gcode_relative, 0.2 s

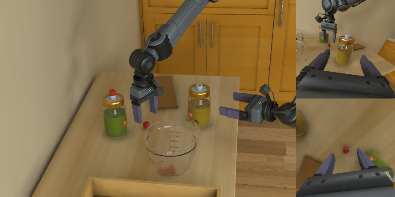R 473 -109 61, 0 0 -100, 94 34 0, 68. L 236 55 115, 49 -86 -10, -87 -50 0, 94. Base. Camera 1065 1208 1003, -36 -78 -52, -89 44 -5

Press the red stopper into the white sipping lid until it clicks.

T1 G91 G1 X-0.4 Y0.2 Z-6.4 A0.0 B0.0 C0.0 S42.0
